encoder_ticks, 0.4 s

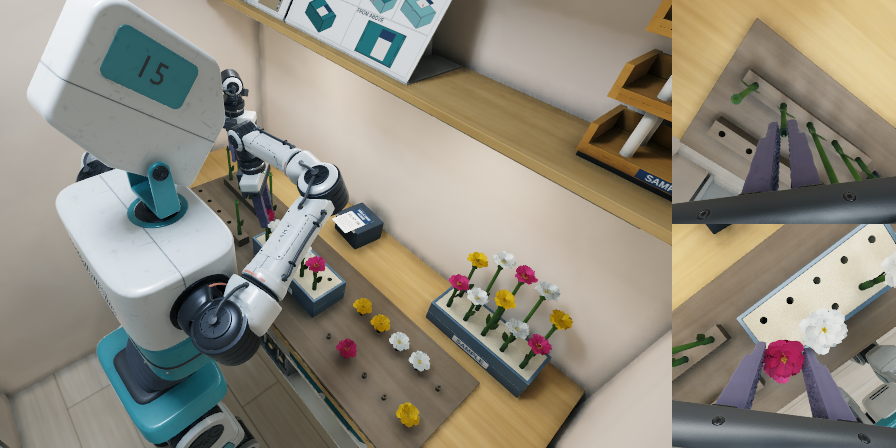R joints 110 -13 -98 80 105 -89 138, 380 112 175, 12 -13 -98, -74 -68 0, 45. L joints 117 62 -115 88 -78 89 -115, 480 410 171, 0 0 -100, 67 -74 0, 11. Torso joints 399. Base. Camera -105 -582 945, 55 49 -68, 72 -69 9
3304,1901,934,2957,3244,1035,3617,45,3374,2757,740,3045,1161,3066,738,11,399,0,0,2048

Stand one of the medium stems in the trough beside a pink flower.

3309,1901,940,2953,3249,1024,3614,35,3376,2758,741,3047,1160,3067,739,7,398,0,0,2048
